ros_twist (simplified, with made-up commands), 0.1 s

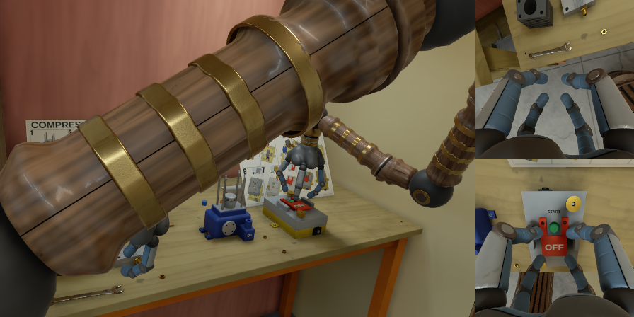R 643 -387 129, 6 -1 -100, -84 -54 -5, 68, tips 0 -44 179, 43 0 179, 0 43 179, -43 0 179. L 532 346 164, 39 10 -91, 27 -96 2, 43, tips 0 31 178, 31 0 179, 0 -31 179, -31 0 179. Camera -86 634 601, 69 -66 -29, -66 -74 11

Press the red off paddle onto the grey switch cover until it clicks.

right_twist: {linear: {x: -0.108, y: 0.032, z: 0.147}, angular: {x: -0.24, y: -0.82, z: 0.01}}
right_gripper: {position: 0.095}
right_thumb: {thumb_x: 0.000, thumb_y: 0.000, thumb_z: 0.000}
right_index: {index_x: 0.000, index_y: 0.000, index_z: 0.000}
right_middle: {middle_x: 0.000, middle_y: 0.000, middle_z: 0.000}
right_ring: {ring_x: 0.000, ring_y: 0.000, ring_z: 0.000}
left_twist: {linear: {x: -0.007, y: 0.006, z: 0.001}, angular: {x: 0.00, y: 0.00, z: 0.00}}
left_gripper: {position: 0.043}
left_thumb: {thumb_x: 0.000, thumb_y: 0.000, thumb_z: 0.000}
left_index: {index_x: 0.000, index_y: 0.000, index_z: 0.000}
left_middle: {middle_x: 0.000, middle_y: 0.000, middle_z: 0.000}
left_ring: {ring_x: 0.000, ring_y: 0.000, ring_z: 0.000}
